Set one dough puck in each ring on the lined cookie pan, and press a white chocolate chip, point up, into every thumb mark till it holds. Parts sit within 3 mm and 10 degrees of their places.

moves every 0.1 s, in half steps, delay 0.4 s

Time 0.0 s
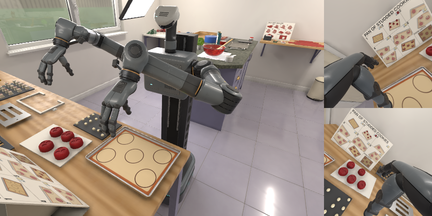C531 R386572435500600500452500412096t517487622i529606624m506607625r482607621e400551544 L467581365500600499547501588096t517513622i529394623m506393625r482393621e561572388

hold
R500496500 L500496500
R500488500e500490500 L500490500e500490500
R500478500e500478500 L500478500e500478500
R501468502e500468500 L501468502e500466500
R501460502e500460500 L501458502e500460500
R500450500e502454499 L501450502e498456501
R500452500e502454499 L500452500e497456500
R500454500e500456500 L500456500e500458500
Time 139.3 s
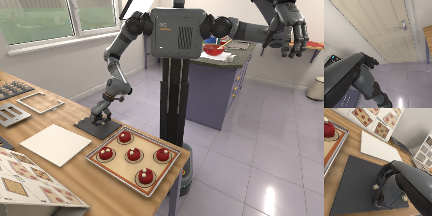C531 R423637435500600500415500447008t517529608i525563609m506543575r487540567e420574535 L598528399500600500490500599096t517513622i529394623m506393625r482393621e647532479

Rt500499499i500499499
Rt501502498i500498498m500500499r500500499
Rt501504498i500496497m500500497r500500497
Rt501505498
Rt501506498i500495498m500500497r500500497
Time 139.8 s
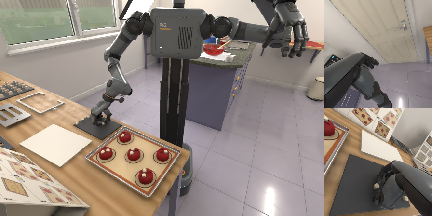C531 R423638435500600500415500447003t517531608i525557610m506543575r487540567e421575535 L598528399500600500490500599096t517513622i529394623m506393625r482393621e647532479

R500498500m500500497r500500497
R500490500i500495498m500500497r500500497
R500478500t501506498i499494497m500500497r500500497
R505462496500494500500m500500497r500500497
R515448489500486500500m500500497e480482498
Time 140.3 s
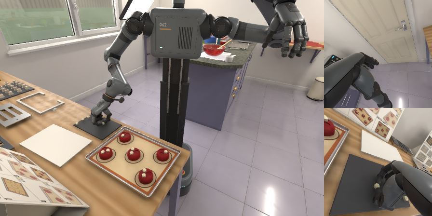C531 R423638435500600500415500447001t517532607i525556608m506544571r487541563e421575535 L598528399500600500490500599096t517513622i529394623m506393625r482393621e647532479

R539448472500480500500m500500497r500501498e482494478
R563456456500478500500e494512456
R579470445500478500500m500501498r500501498e503526440
R584484441500478500500e512530433
R584494441500478500500e517530431
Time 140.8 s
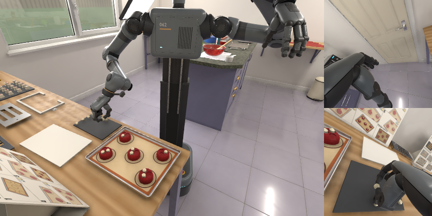C531 R425629433500600500419500441001t516532607i525556608m506544566r487541559e419572535 L598528399500600500490500599096t517513622i529394623m506393625r482393621e647531479

R584498443499478498500e521526430
R584500443499476498500
R586500442499476498500
R586498440499478498500
R584498441500478500500
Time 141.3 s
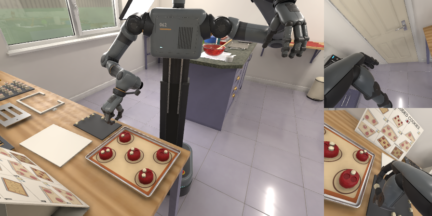C531 R446623418499600500433500426002t516532607i525556608m506545564r487542556e420578519 L598528399500600500490500599096t517513622i529394623m506393625r482393621e647531479

R584500443500478500500e533508428
R584500443499478498500e534504430
R584498443497478499500e538500431
R584498443497478499500
R582500443499478498500
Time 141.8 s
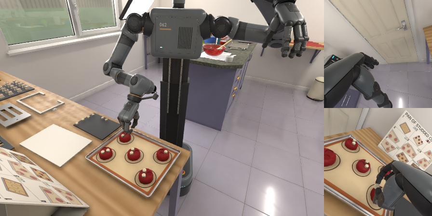C531 R469623402500600501450500413002t516532607i525556608m506545564r487542556e429584499 L598528399500600500490500599096t517513622i529394623m506393625r482393621e647531479

R577500447500478500500
R563502456500482500500
R548506467499486498500
R526510483497492499500
R507512496
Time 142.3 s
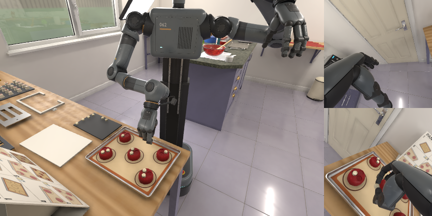C531 R492624386500600501469501405002t516532607i525556608m506545564r487542556e440584480 L598528399501600500490500599096t517513622i529394623m506393625r482393621e648531479

R500508500
hold
hold
hold
R501516502
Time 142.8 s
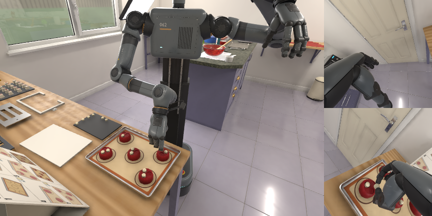C531 R501626380500600500478500403002t516532607i525556608m506545564r487542556e446583473 L598528399500600500490500599096t517513622i529394623m506393625r482393621e647532479

R499530504
R499530504
R499520503
R501512502
R499508503e493498498
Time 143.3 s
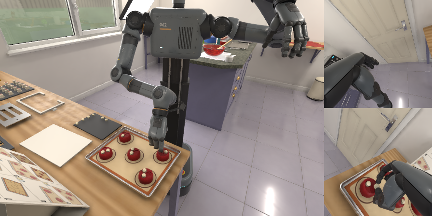C531 R501628381500600500477500403002t516532607i525556608m506545564r487542556e447583473 L598528399500600500490500599096t517513622i529394623m506393625r482393621e647532479

hold
hold
Rt502505499i500495498m500500499r500501500
Rt502503499i500496498
Rt501502500i500498499m500500501r500500501
